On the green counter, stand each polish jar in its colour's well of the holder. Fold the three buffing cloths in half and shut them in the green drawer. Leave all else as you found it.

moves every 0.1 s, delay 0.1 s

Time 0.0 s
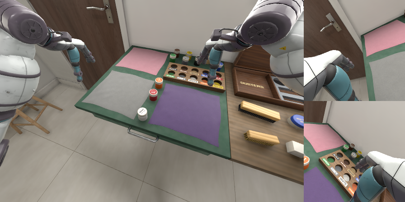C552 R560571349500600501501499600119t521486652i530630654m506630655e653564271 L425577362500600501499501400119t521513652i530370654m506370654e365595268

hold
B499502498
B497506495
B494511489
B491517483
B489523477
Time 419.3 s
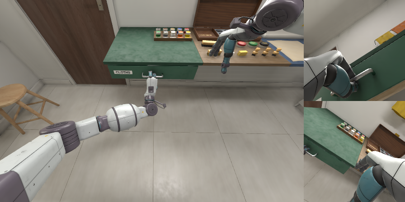C552 R581572368501600499501501600119t521487652i530630654m506630654e664523262 L506625407502515599500599485000t519449652i527438654m506441652e410612291

L499502510
L499502510
L499502509
L499502509
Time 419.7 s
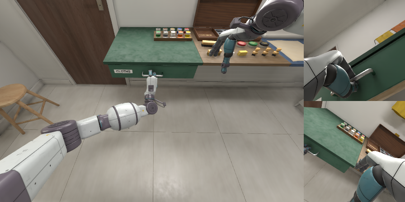C552 R581572368501600499501501600119t521487652i530630654m506630654e664523262 L506625410502515599500599485000t519449652i527438654m506441652e411612292

L499502509
L499502509e505496506
L499502510
L499502510
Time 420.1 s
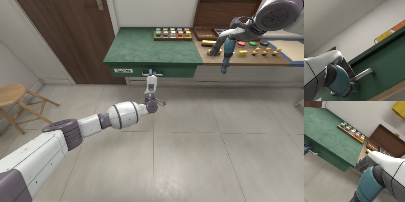C552 R581572368501600499501501600119t521487652i530630654m506630654e664523262 L506625412502515599500599485000t519449652i527438654m506441652e412611293

L499502510
L499502509
L499502509
L499502509
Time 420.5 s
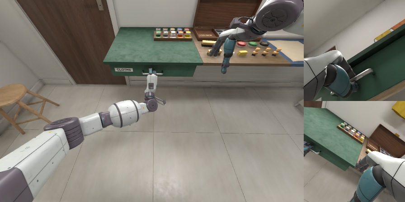C552 R581572368501600499501501600119t521487652i530630654m506630654e664523262 L506625415502515599500599485000t519449652i527438654m506441652e414610294

L499502509
L499502509
L500501501500500500500
L499502500i502519492
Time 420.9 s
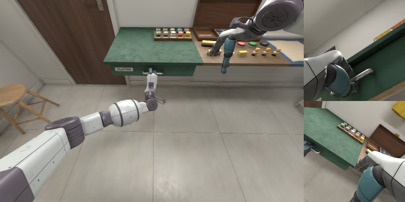C552 R581572368501600499501501600119t521487652i530630654m506630654e664523262 L506625416502515599500599485000t519450652i527438654m506441652e414610295

Li502520491
hold
hold
hold
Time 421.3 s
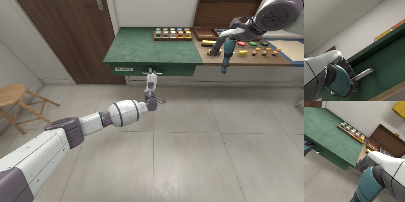C552 R581572368501600499501501600119t521487652i530630654m506630654e664523262 L505625416502515599500599485000t520449652i528438654m506442652e414610294

L500502501t503483494i501513495m501503499
L500502501500499500500t501496499i500503499m500501500
Lt500501500i499500500m500499500
Li499499500
Lt500501500m500499500
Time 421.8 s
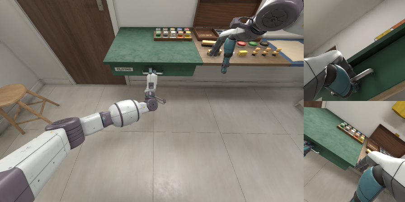C552 R581572368501600499501501600119t521487652i530630654m506630654e664523262 L506625416501515599501599485000t520451652i528437655m506441652e414611294

Li500498500m500498500
Lt500503500i499496500m500496500
Lt501508501i499485501m500489501
Lt501512501i501481500m500485502
Lt501514501i501477499m500483502
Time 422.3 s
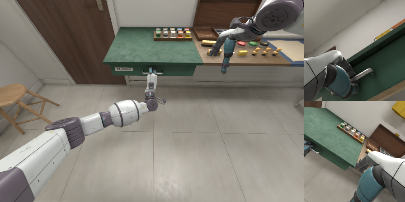C552 R581572368501600499501501600119t521487652i530630654m506630654e664523261 L506625415501514599500599486000t520454652i528434654m506436652e414611294

Lt501514500i502475498m500485501
Lt501513500i502475498m500487500
Li503480499m500490500
Lt500504500m500491501
